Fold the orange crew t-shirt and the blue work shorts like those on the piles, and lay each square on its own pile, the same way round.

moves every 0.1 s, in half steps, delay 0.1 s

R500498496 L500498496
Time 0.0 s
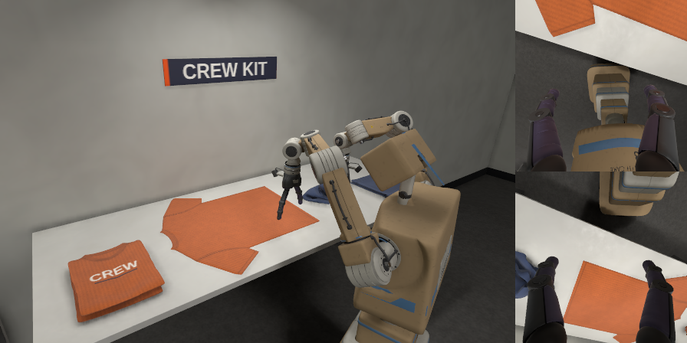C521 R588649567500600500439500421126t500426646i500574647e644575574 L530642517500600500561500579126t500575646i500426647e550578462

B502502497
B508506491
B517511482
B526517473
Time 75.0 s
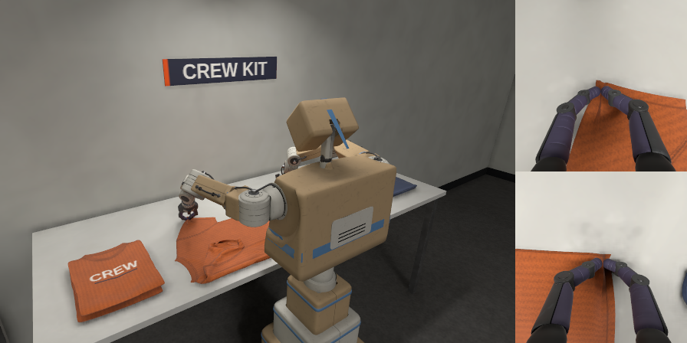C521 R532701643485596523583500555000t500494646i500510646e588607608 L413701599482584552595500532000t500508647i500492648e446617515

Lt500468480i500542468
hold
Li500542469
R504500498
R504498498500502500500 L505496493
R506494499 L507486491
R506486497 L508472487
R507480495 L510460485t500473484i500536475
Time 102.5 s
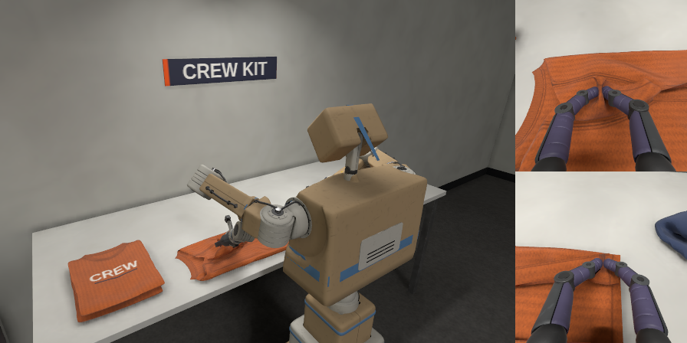C521 R553694612456559567584500555000t500494646i500511647e627616589 L464689529458565564584500555001t500508647i500491648e457602485

R493480509495500495500 L488446521495500495500e468470444
R493482509495500495500 L485448522495500495500e478466451
R491478511495500495500 L485448526495500495500
R491480511493500495500 L483452526493500495500
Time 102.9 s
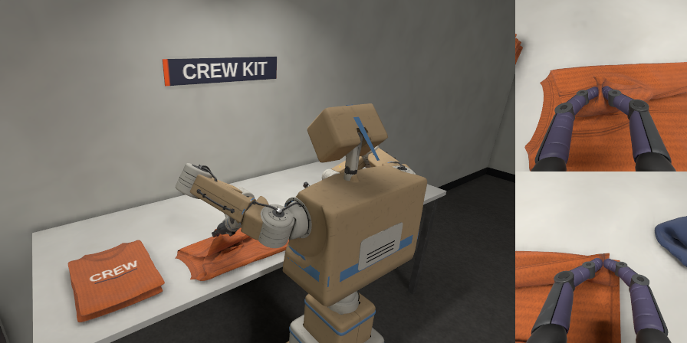C521 R551690614457563565583500555000t500494646i500511647e626613589 L461680534460568561584500555001t500508647i500491648e451596475

R490482513493500495500 L480456530493500495500
R490482515493500495500 L478460532493500495500
R490484515493500495500 L478462536495500495500
R490484515495502495500 L475466539495502495500
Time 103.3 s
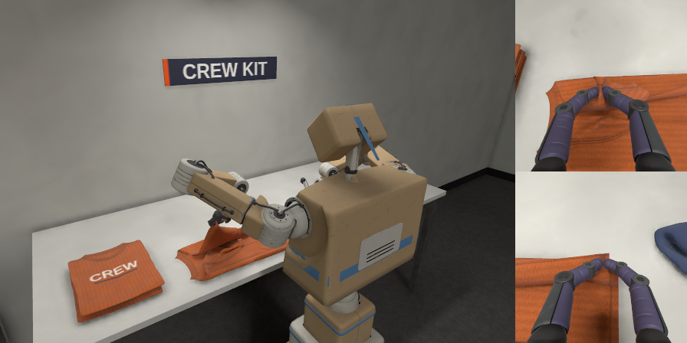C521 R549687617459568561583500555000t500494646i500511647e625610588 L456671540462573557584501555001t500508647i500491648e450590469

R490484515494502497500 L473470541
R490486515494500497500 L473472541496500498500
R490488515494500497500 L473476541496500498500
R490488515495500495500 L473478543
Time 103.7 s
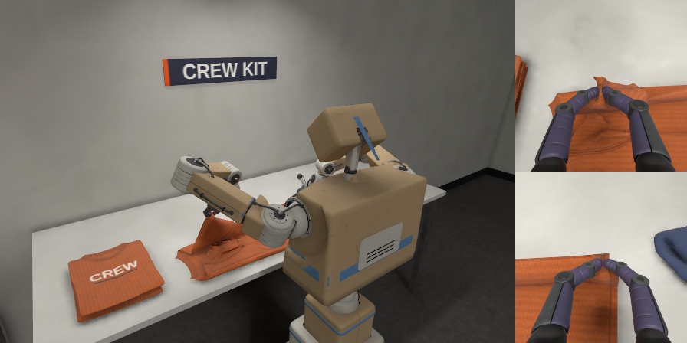C521 R547685621462571559584500555000t500494646i500511647e623608588 L451666549464576555584500554001t500508647i500491648e450589469

R488490515495500495500 L473480543498500498500
R488490515494500497500 L471484543498500498500
R490492513496500498500 L473488539498500498500
R493492511496500498500 L476490535498500500500t500482491i500525487
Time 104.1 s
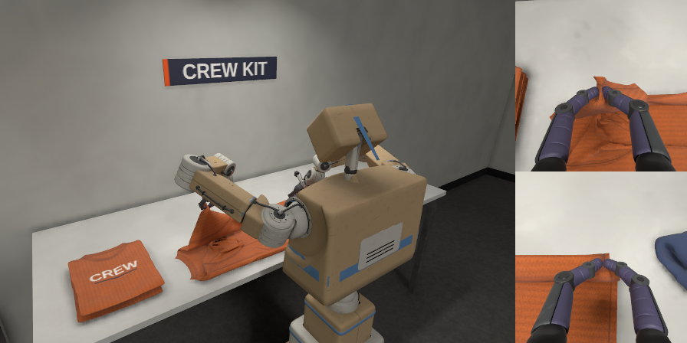C521 R545684624464575556584500555000t500494646i500511647e620606588 L445662558466578553584500554001t500508647i500491648e452589473

R495494509 L483492528t500483491i500523488
R497496506 L488494519500500500500t500483492
L495496509
R500496498 L498496502
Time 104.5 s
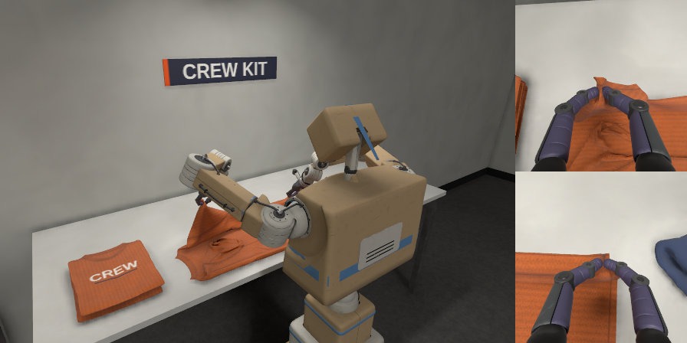C521 R543683627464576554584500555000t500494646i500511647e619606588 L441661564467579552584500554001t500508647i500491647e454589477

R500496498
hold
hold
L500496498500498500500
R502498498
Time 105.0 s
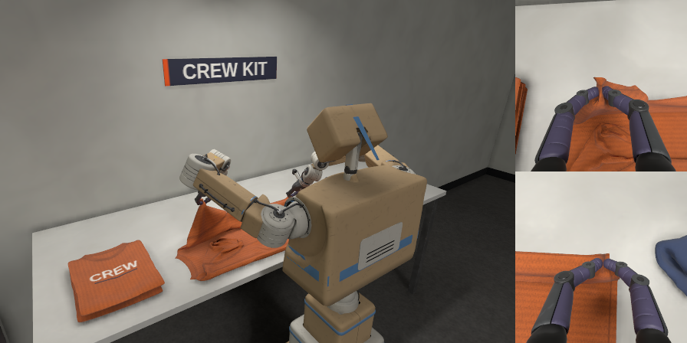C521 R543683627464576554584500555000t500494646i500511647e618606588 L440661565467579552584500554001t500508647i500491647e454590477

hold
L502498496
R502496498
hold
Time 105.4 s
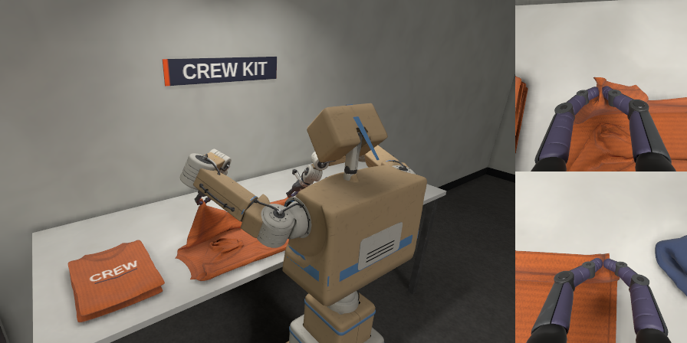C521 R543683627464576554584500555000t500494646i500511647e619606588 L440661565466579551584500555001t500508647i500491647e455590477

hold
hold
R505498493 L507498489
R508498487 L515498478502500502500
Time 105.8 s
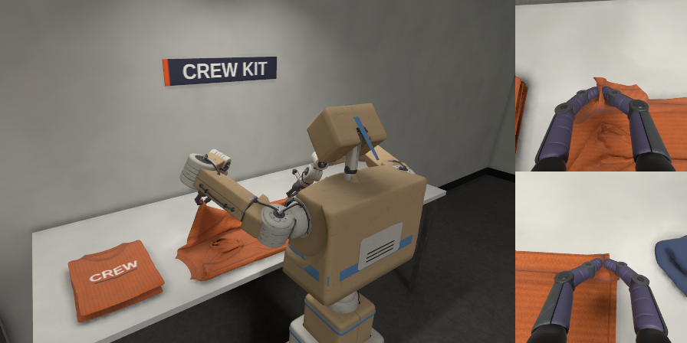C521 R543683627464576554584500555000t500494646i500511647e619606588 L440661565466579551584500555001t500508647i500491647e454590477

R512498481504500502500 L522500466504500502500
R514498480 L527504457504500502500e490492479
R517502478504500502500 L529508455504500502500
R515502478504500502500 L529510455
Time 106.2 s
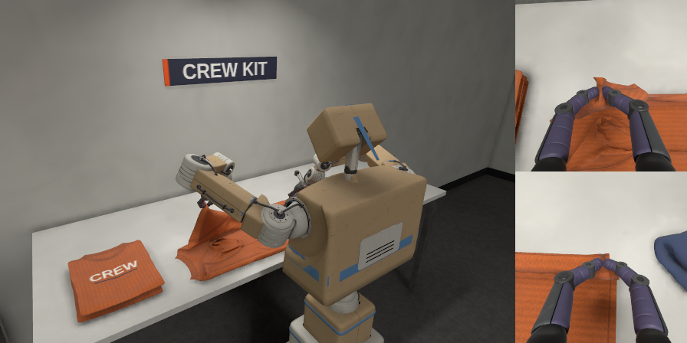C521 R545683623463575556584500555000t500494646i500511647e621606588 L445662558465577553584500555001t500508647i500491647e452588473

R514504480506500503500 L527514457502500502500
R514504480506500503500 L527514457504500502500
R512504479506500503500 L527516457504500502500
R512504479505500505500 L527518457506500503500
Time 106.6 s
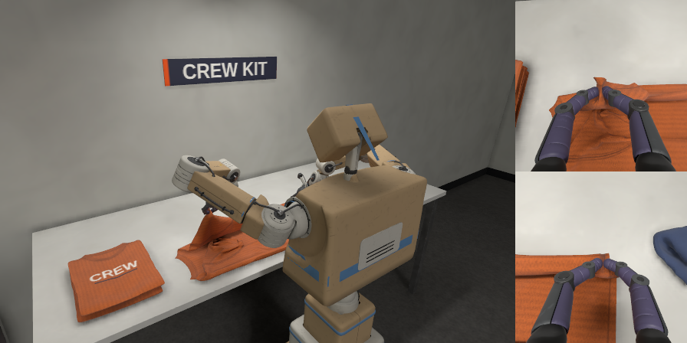C521 R548685619462572558584500555000t500494646i500511647e623607588 L450665550463575555584500555001t500508647i500491647e450588470

R512506481505500505500 L527522461506500503500
R512508481506500503500 L525526463506500503500
R512510483506500503500 L522530464505500505500
R510510485507500505500 L522532464505500505500
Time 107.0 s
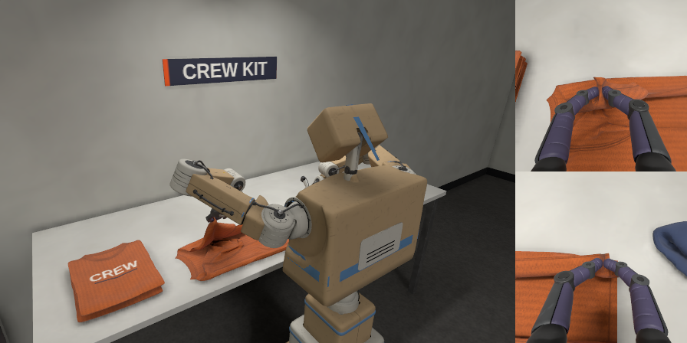C521 R550686616460569561584500555000t500494646i500511647e625609588 L455670542462572559584500555001t500508647i500491647e449591468

R510512485507500505500 L522536466505500505500
R510512485505500505500 L522536468505498505500
R510512487506500503500i500459472 L520538470505498505500
R512514487506500503500 L519540472505500505500
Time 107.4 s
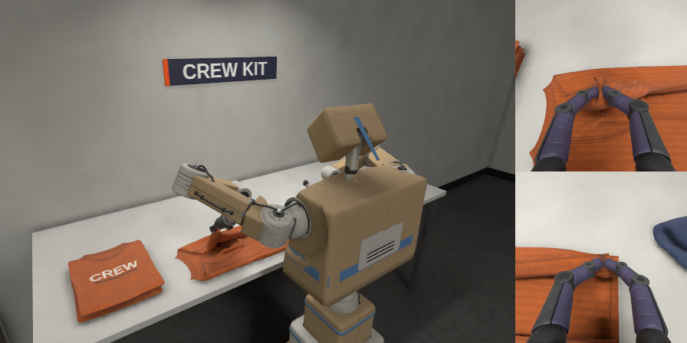C521 R552689614458565564584500555000t500494646i500511647e627613589 L459678536460568561584500555001t500508647i500491648e449595472

R510516485505500505500 L517542474505500505500e514536532
R510514487505500505500 L515540476505500505500e518538536
R508516487506500503500 L514538480505500505500e522542539
R507514489 L512536483506500503500e520540537
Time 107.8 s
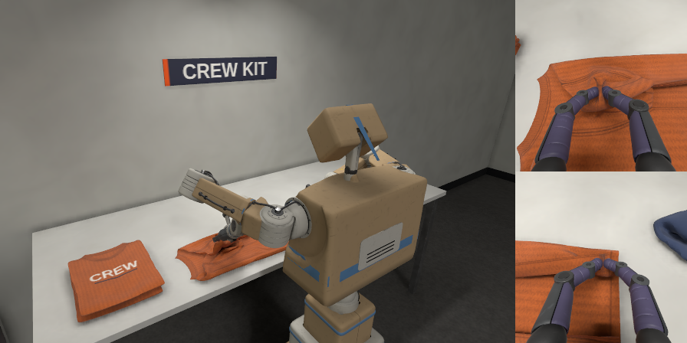C521 R554693611457561566584500555000t500494646i500511647e628616589 L462687531458564564584501555001t500508647i500491648e452602479

R505510491504498502500e500506500 L510530487504498502500e520536533
R505506495 L507520489504498502500e517532526
R502500496502500502500 Le510520517
L505504495
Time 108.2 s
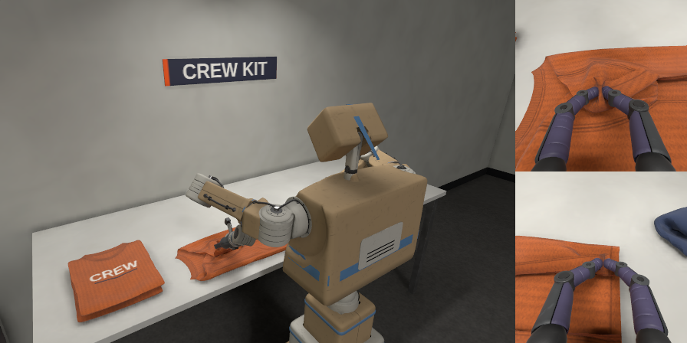C521 R555695610456559567583500555000t500494646i500511647e629617588 L463692529457562566584500555001t500508647i500491648e456609486

hold
hold
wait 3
R502496496i500460473 L505496495t500484492i500522489e503494506
R503496494t500515490i500473484 L507496493t500494495i500512493e511490513
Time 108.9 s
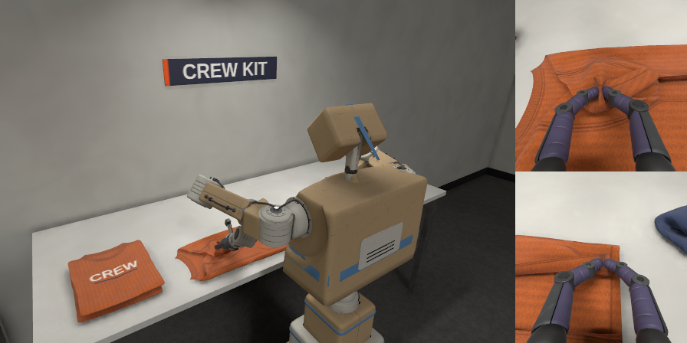C521 R555696610456559567583500555000t500495646i500511647e629617588 L463693529456562566583500555001t500508647i500491648e457611487

R503494494t500493498i500498496e498502502 L507494493t500510498i500494498e514490518
R503496494t500478500i500515500 Lt500519499i500483499e516492518
R505498495t500477501i500519501 L505496493500500500500t500520500i500479500e518490518
R503492494t500481501i500519502 Li500484501e516486514
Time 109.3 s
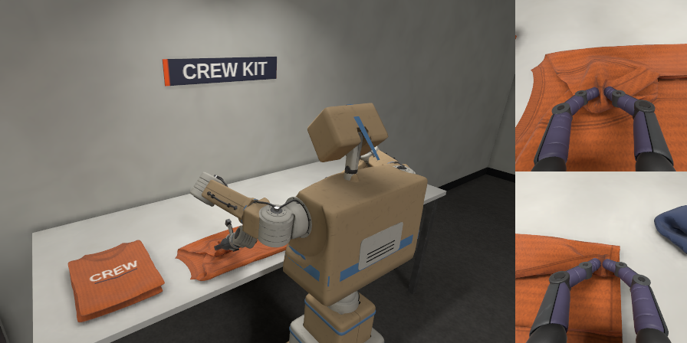C521 R556696609456559567583500555007t500488644i500511644e629617588 L464693528457562566584500555013t500516645i500487646e459610489

Rt500494501i500509501 Lt500505500i500493500
hold
Rt500502500 Lt500499500
Ri500499500
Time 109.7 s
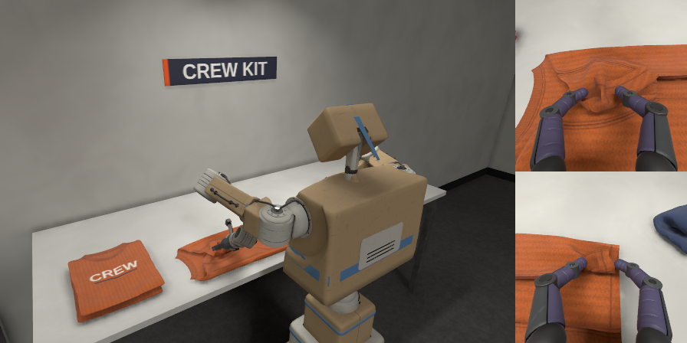C521 R556695609456559567583500555041t500471646i500528647e629617588 L464692528457562566584500555041t500529646i500472646e462608491

hold
L505496495
R501490494498500498500 L505486495498500500500
R503472488493500495500 L505468491494500497500e490452481
R508450481485500490500 L501446488489500493500e469420452
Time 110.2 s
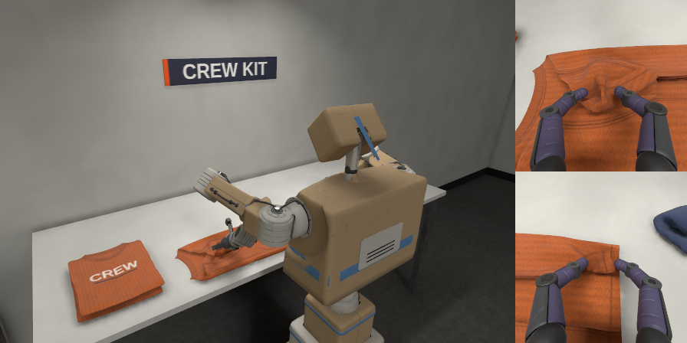C521 R556694608456560567583500555039t500472646i500528647e629617588 L464691528457562565584500555040t500528646i500472646e462607491

R511426477480500486500 L500424486483500490500e450406412
R507410475474502483500 L495412491478500485500e443408383
R501406474472504479500e469398488 L486414496472500481500e450422373
R493412471472504479500e466390478 L479422504472502479500e467444389
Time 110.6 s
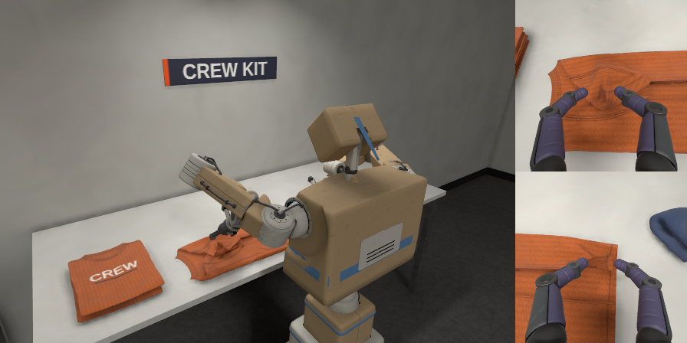C521 R557680604461573556583501556039t500472646i500528647e627608588 L462676526461573556583501555040t500528646i500472646e454589477

R485418470472502479500e465390470 L473430509474502479500
R483430472476502483500e469408468 L471442511478502483500
R484448478481500488500e477438473 L475460507483500488500
R488464484487500492500e480460480 L485474506489500491500
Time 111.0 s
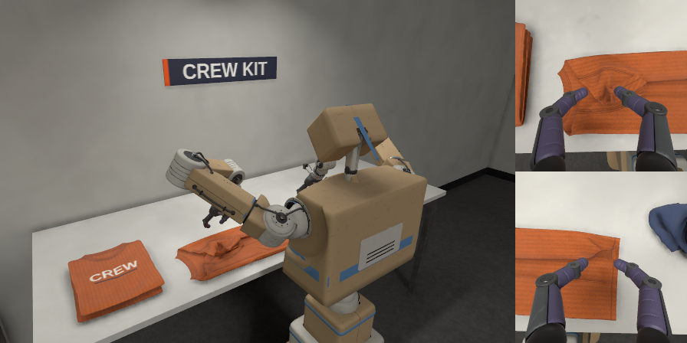C521 R555666598472586543584500555039t500472646i500528647e622587583 L457664528472586543584500554040t500528646i500472646e450580459

L494486503495500495500
R500492496
hold
hold
hold
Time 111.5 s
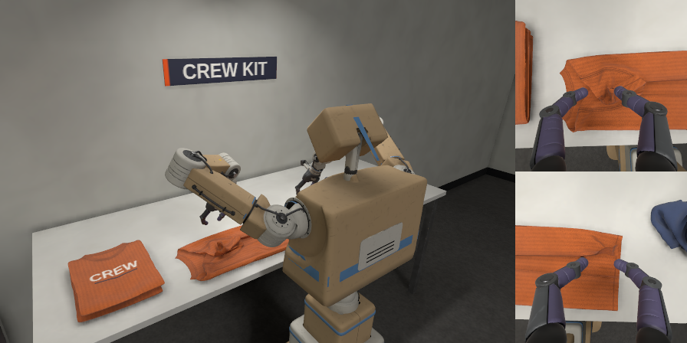C521 R554663596474588539584500555039t500472646i500528647e620582581 L455662528475588540584500554040t500528646i500472646e450579457

hold
L498498498
L498498500
hold
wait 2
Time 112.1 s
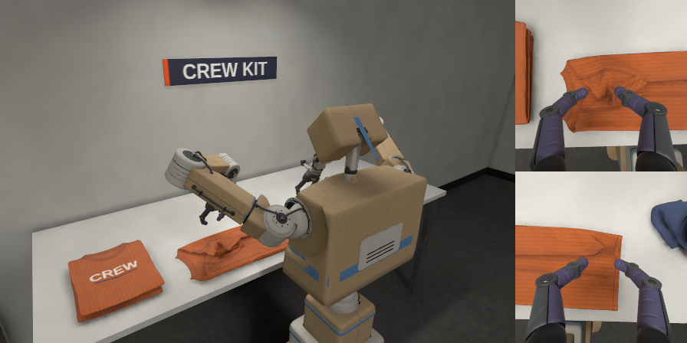C521 R554663596474588539584500555039t500472646i500528647e620582581 L455662529474588540584500555040t500528646i500472646e450579457

B502500500
B509501500
B519503500
B529504500
B533504499
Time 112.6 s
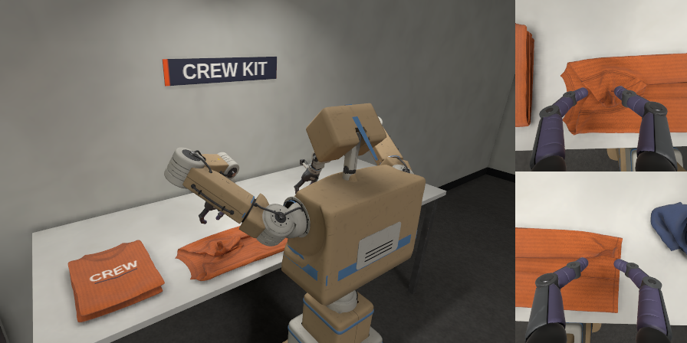C521 R552662599474588539584500555039t500472646i500528647e617582584 L453662531474588540584500554040t500528646i500472646e447579460

B533504499
B527504500
B519502500
hold
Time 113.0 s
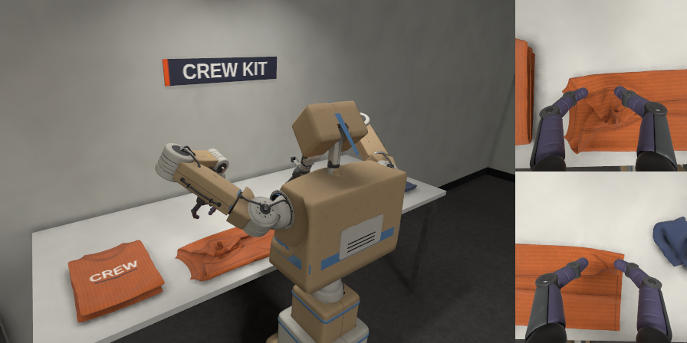C521 R543663609474588539584500555039t500472646i500528647e609582593 L444663542475588539584500554040t500528646i500472646e439579470

hold
hold
hold
hold
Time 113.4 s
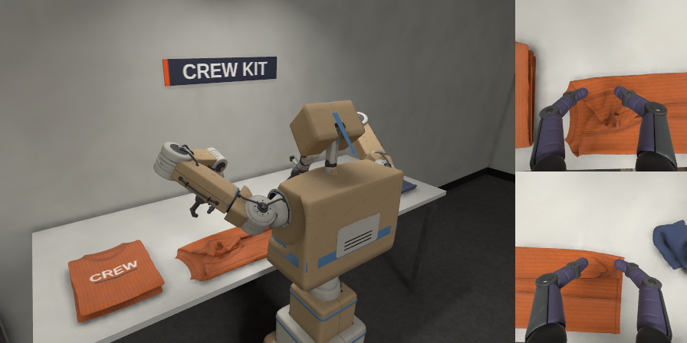C521 R542662610474588539584500555039t500472646i500528647e608581595 L443662543474588540584500554040t500528646i500472646e438579471

R502500500t500508500i500491500 L506498503498494498500
R506498499498500498500t500503500i500495499 L514498502497486494500
R510500499496500498500t500512497i500481494 L520498502495476491500
R510502499494500497500t500505500i500495500 L522500505493470489500
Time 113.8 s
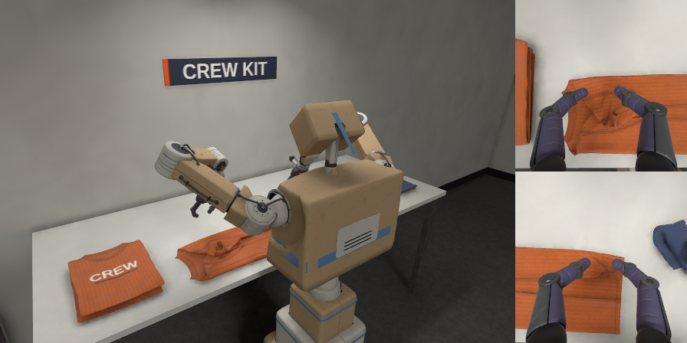C521 R542663611475589539584500555029t500477646i500523647e608582595 L444663543475589538582499558040t500528646i500472646e439579474

R512506499492500497500 L525502507493468487500
R512506499493500495500t500501502i500502503 L524504505494468485500
R510506499495500495500t500508497i500487495 L524504505492468485500
R508504499495500495500t500501500i500499500 L522504505491468487500
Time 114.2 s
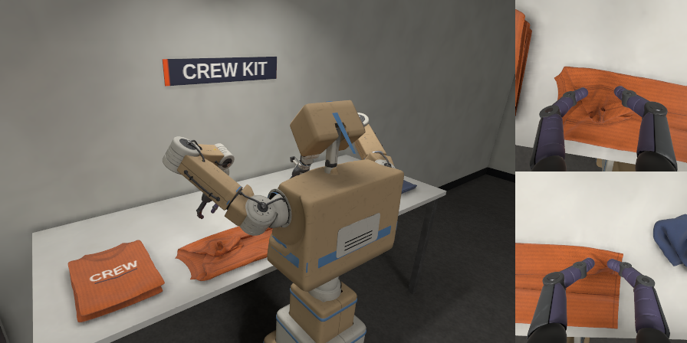C521 R544664611477591535584500555019t500482646i500517647e610582595 L448664544476593528567495574040t500528646i500472646e442578481

R510506499494500497500 L522506505493470487500
R510508499494500497500 L520508502493470487500
R508508499495500495500 L520508502493468487500
R508508499495500495500 L518508504493468487500
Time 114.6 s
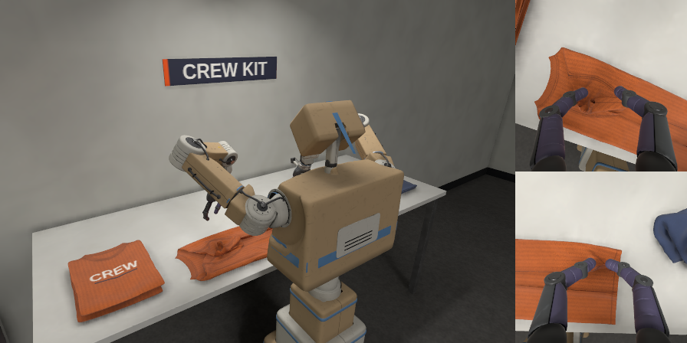C521 R546666611479593531584500555015t500483646i500515646e610584596 L453666545480596518548494587040t500528646i500472646e445578487

R508508499495500495500 L518510504491468487500
R508510499492500497500 L518510504491470487500
R508510499493500495500 L518510502494470485500
R508510499495500495500 L516510502493470487500
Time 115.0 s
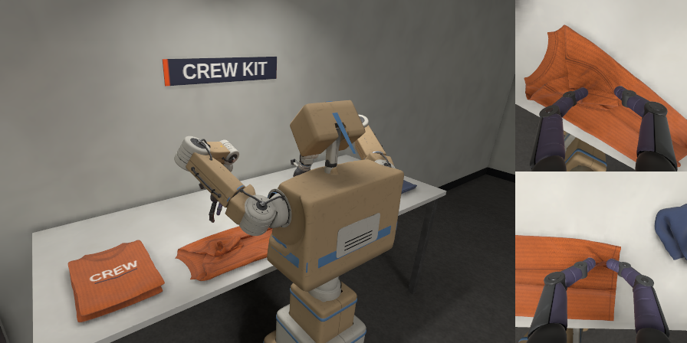C521 R548668611482595527584500555016t500483646i500516646e610585596 L456668546486599508527496596040t500528646i500472646e448581493

R506510499495500495500 L514510502493468487500e512512521
R506512499494500497500 L514512502493468487500e512508520
R508512499494500497500 L514512502493470487500e512506518
R508512497495500495500 L512512501492470485500e508512517
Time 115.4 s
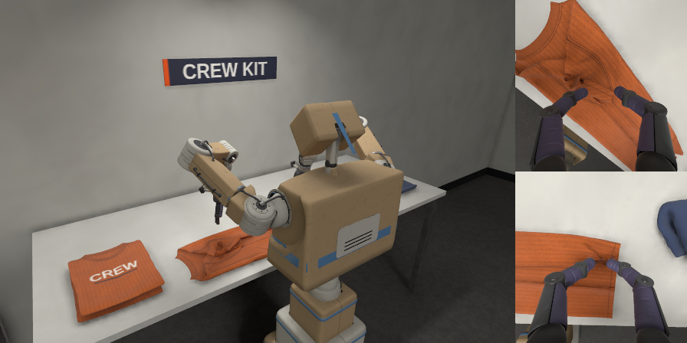C521 R549671611485596522584500555016t500483646i500516646e610586597 L459671547494600501504499600040t500528646i500472646e449583496

R506512499495500495500 L512514501492468485500e504518517
R504512498494500497500 L510514501493468487500
R504514498494500497500 L512514501493468489500
R506514497495500495500 L512514501491468491500
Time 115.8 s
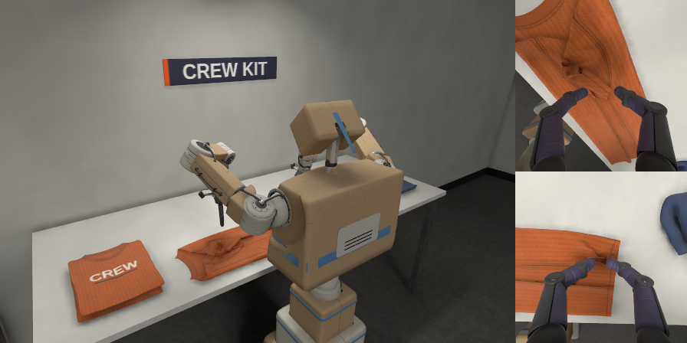C521 R550674611488598518584500555016t500483646i500516646e609588598 L462674547504600495482505598040t500528646i500472646e450586499

R506514499496500496500 L510516501489470495500
R506516499496500498500 L510518499487468494500
R506518499496500498500 L510520499487468494500
R504518498494500497500 L510522499489468495500e519518524
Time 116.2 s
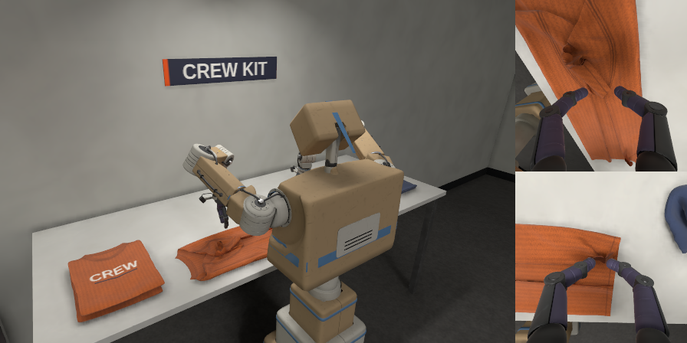C521 R551678611490598515584500555016t500483646i500516646e608590598 L464678548511599489461514591040t500528646i500472646e452591503

R504518496494500497500 L508522499488468497500
R504520496496500498500 L508522501488468497500
R504522498496500498500 L508524499487468494500
R502522498496500498500 L506526499489468495500
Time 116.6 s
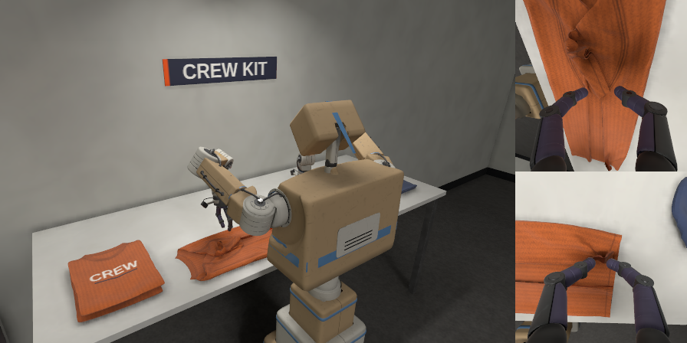C521 R552683611493599511584500555016t500483646i500516646e607593599 L466682549518597484442524578040t500528646i500472646e455595507

R504520498496500498500 L506524499489470495500
R504516496496500498500 L506522499491474495500
R502512498496500498500 L504516496492480497500
R500510498 L502512496494486499500
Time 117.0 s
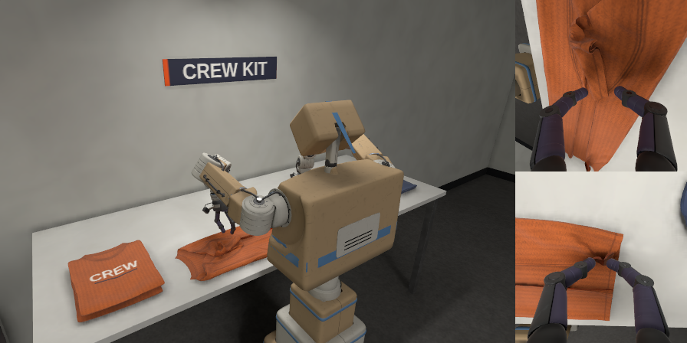C521 R553687611494600508584500555016t500483646i500516646e606596600 L467688549525595480428532562040t500528646i500472646e457601511

L502504496498492500500
L502500496
hold
hold
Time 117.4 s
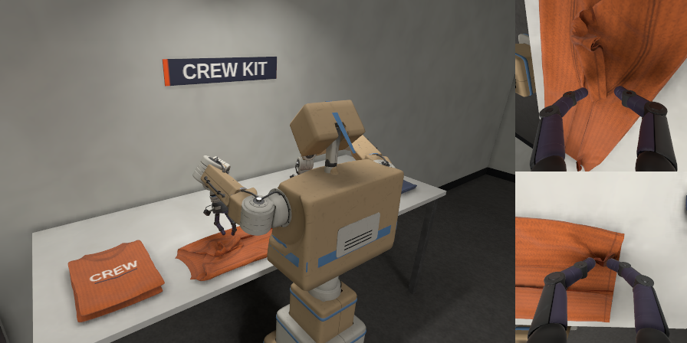C521 R553689611495600507584500555016t500483646i500516646e605597600 L468690549527594480425534556040t500528646i500472646e457603511

hold
hold
hold
L501498494
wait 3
R498498502498500498500 L503500494
